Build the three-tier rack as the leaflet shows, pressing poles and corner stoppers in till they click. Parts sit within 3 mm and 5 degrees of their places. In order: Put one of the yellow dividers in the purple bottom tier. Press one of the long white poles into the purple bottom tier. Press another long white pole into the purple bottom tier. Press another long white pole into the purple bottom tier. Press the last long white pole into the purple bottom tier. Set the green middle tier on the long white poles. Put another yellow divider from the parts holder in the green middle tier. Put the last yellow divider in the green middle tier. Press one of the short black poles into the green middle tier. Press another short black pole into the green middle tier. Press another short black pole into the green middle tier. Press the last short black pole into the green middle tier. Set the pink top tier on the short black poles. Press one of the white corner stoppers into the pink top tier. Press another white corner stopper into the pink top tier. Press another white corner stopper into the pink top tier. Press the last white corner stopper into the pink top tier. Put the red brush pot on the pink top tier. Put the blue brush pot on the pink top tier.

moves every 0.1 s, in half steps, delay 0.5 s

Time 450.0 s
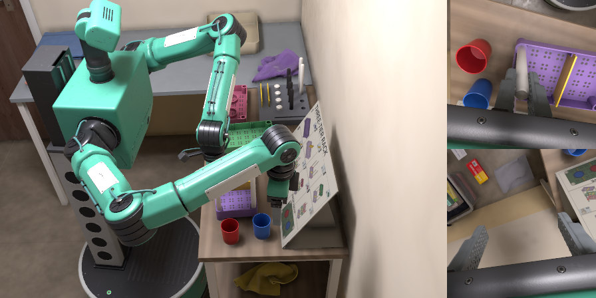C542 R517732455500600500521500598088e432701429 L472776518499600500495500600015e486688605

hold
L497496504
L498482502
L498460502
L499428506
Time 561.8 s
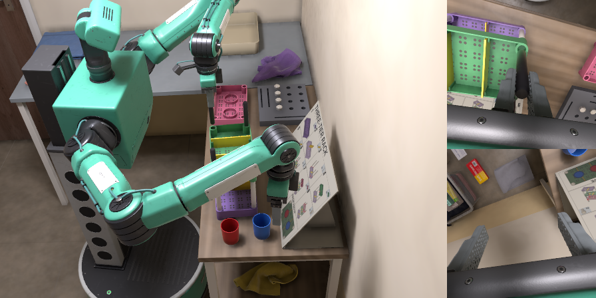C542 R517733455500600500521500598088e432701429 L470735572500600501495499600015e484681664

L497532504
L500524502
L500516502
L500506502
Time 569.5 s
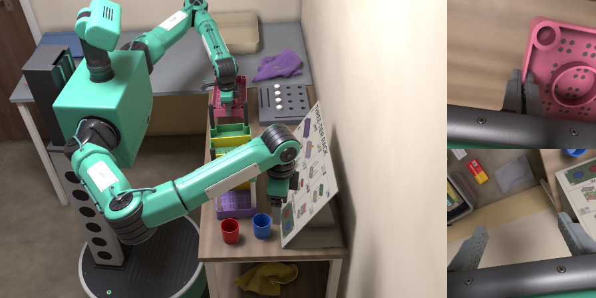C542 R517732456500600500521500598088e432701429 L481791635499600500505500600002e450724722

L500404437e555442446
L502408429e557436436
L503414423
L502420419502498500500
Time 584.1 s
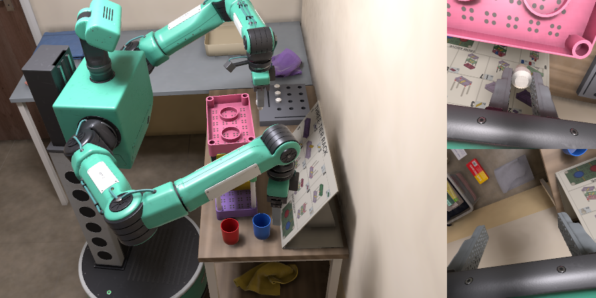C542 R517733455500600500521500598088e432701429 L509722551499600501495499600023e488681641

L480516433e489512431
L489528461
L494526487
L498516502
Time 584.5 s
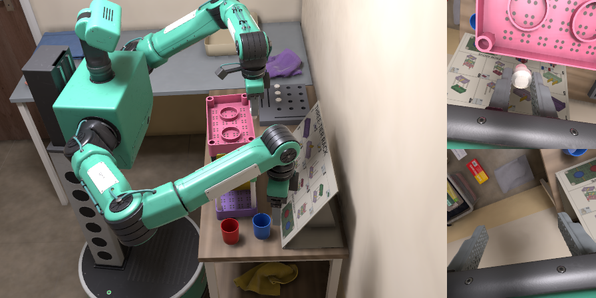C542 R517732455500600500521500598088e432701429 L504715530499600501495499600023e484677619

hold
hold
hold
hold
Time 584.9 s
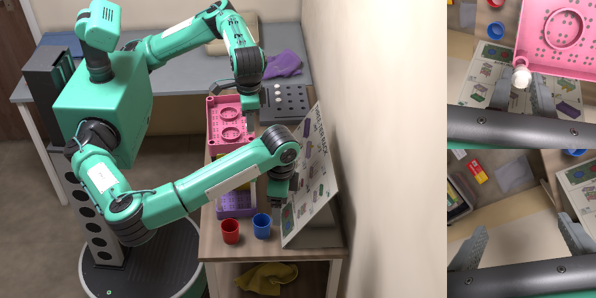C542 R517733455500600500521500598088e432701429 L501719520499600501495499600023e483679610

hold
L499498506
hold
hold
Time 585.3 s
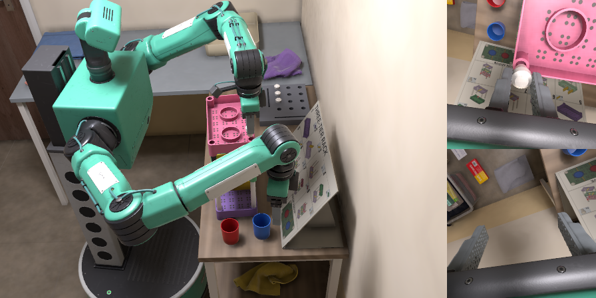C542 R517732455500600500521500598088e432701429 L501720520499600501495499600023e484679610

hold
L500508502
L502520502
L502528502
L500528502
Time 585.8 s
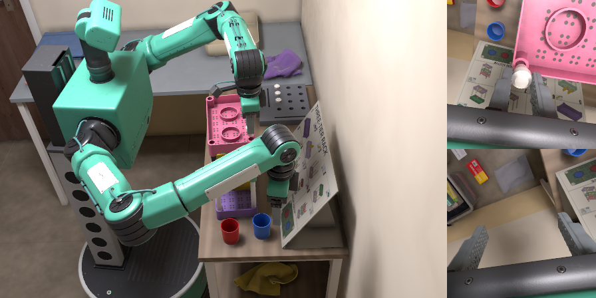C542 R517733455500600500521500598088e432701429 L501720520499600501495499600023e484679611

L498530502500500500500
L497530504
L497526504
L497520504
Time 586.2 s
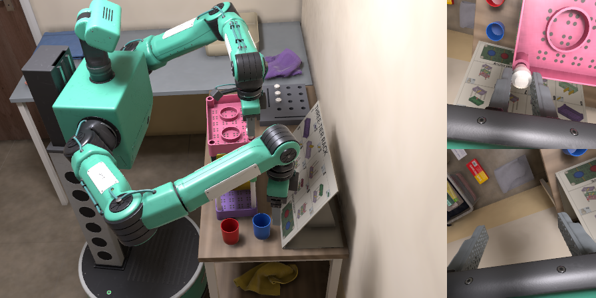C542 R517733455500600500521500598088e432701429 L502724520499600501495499600023e485681611

L500514502
L500504502e497500493
L498496502
L497492504
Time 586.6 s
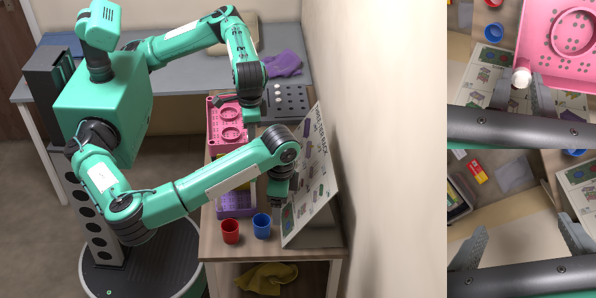C542 R517732455500600500521500598088e432701429 L502729520499600501495499600023e486683611

L497490504
hold
hold
hold
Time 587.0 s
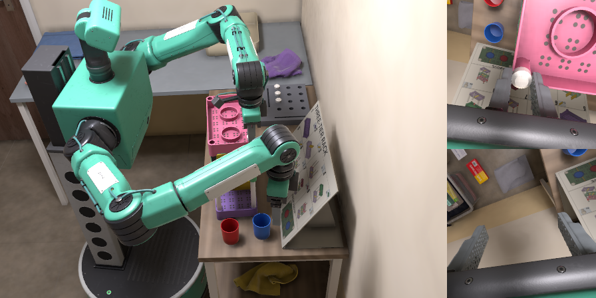C542 R517733455500600500521500598088e432702429 L502729520499600501495499600023e486683611

L498502502
L498506502500500500519
hold
hold
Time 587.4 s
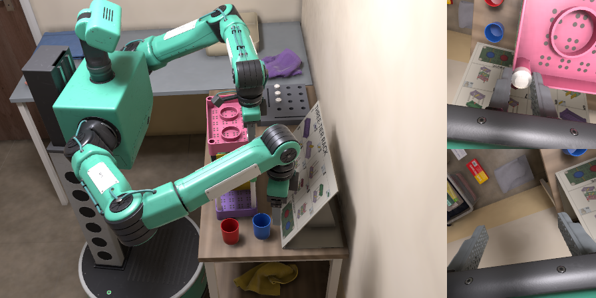C542 R517732455500600500521500598088e432702429 L502728520499600501495499600023e486682611

hold
L497496504
L497482504
L499464506
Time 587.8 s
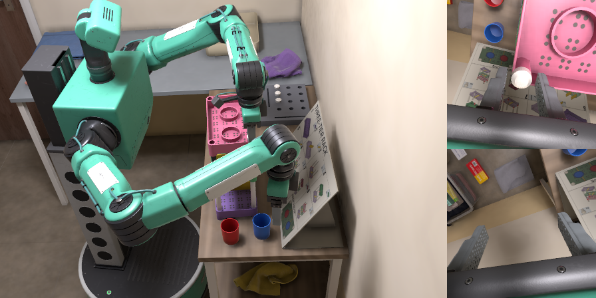C542 R517732455500600500521500598088e432702429 L502729520499600501495499600042e486683611

L500444518
L503436535
L510448565e501476549
L517474591e510486575
L522498608e516500595
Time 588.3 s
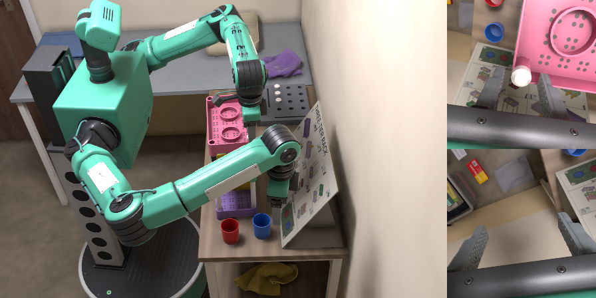C542 R517733455500600500521500598088e432702429 L502726520499600501495499600042e485682611

L521516610e517514599
L521526610e513520600
L520532608e509526598
L520536606e506530597
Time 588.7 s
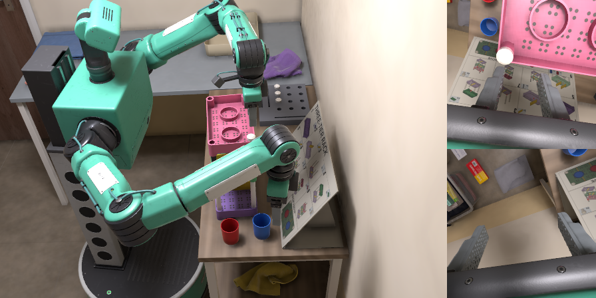C542 R517732455500600500521500598088e432701429 L504716532500600501495499600042e485677622

L520540606e502532594
L520542606e498534591
L520544604e493536590
L519546602e489538586
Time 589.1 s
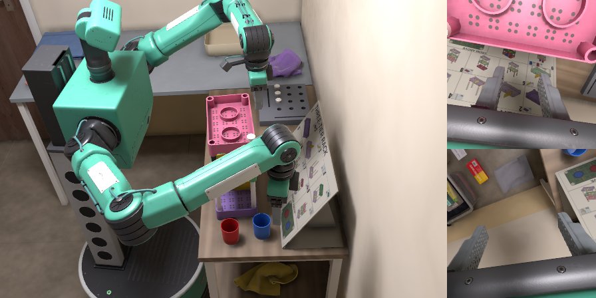C542 R517733455500600500521500598088e432702429 L509721554500600501495499600042e488680644

L519548602e485540585
L518550603e482540582
L519550602e476540579
L519550602e473540574
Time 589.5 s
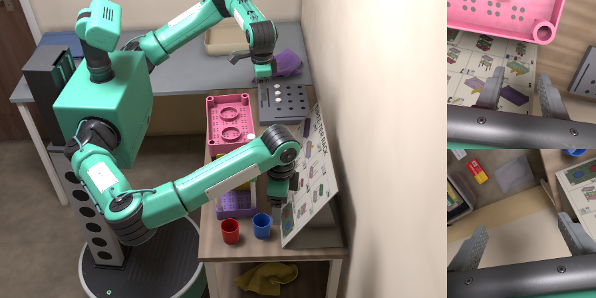C542 R517732455500600500521500598088e432701429 L514730575499600501495499600042e487687664

L519552600e469542573
L519552600e469540567
L519552600e465540564
L519554600e464540560
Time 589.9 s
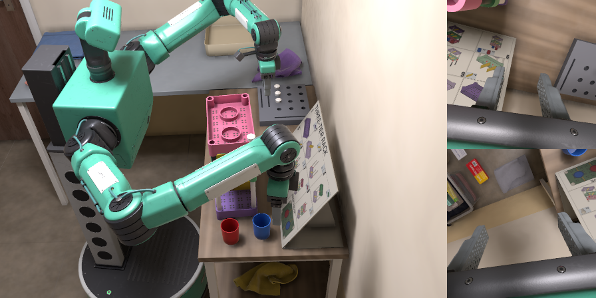C542 R517733455500600500521500598088e431701429 L518740596499600501495499600042e483695682

L520554598e463538556
L520554598e461536552
L518554597e463534546
L518554597e463534542
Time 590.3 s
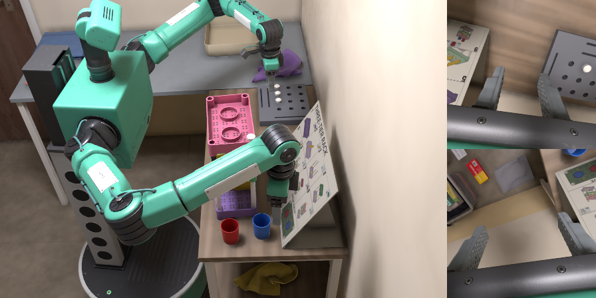C542 R517732455500600500521500598088e432701429 L522752617499600500495500600042e475703697

L520556598e464532538
L518558595e467530532
L517562591e470526527
L515572580
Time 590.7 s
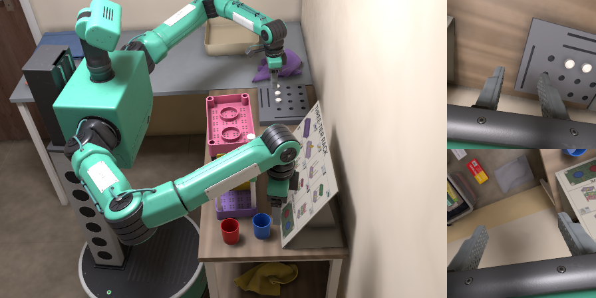C542 R517733456500600500521500598088e432702429 L527763637499600500495500600042e467711708

L514582566
L510586545
L505580527
L500558510
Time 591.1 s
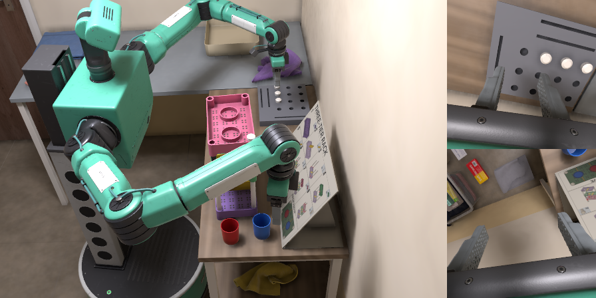C542 R517732456500600500521500598088e432701429 L531776657499600500495500600042e459717716

L497536504
L498514500
hold
hold
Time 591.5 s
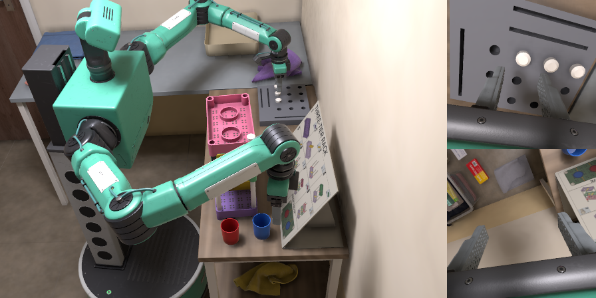C542 R517732456500600500521500598088e432702429 L533793667499600500495500600042e457723718

hold
hold
L498498498
L499496496
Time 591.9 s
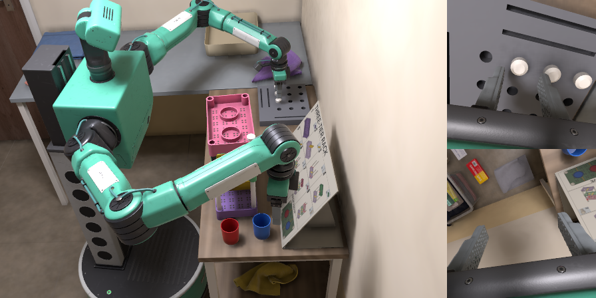C542 R517732456500600500521500598088e432702429 L533798667499600500495499600042e457725718

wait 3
L498508500
L498520500
L498532500e509506494
L498538500e509508494
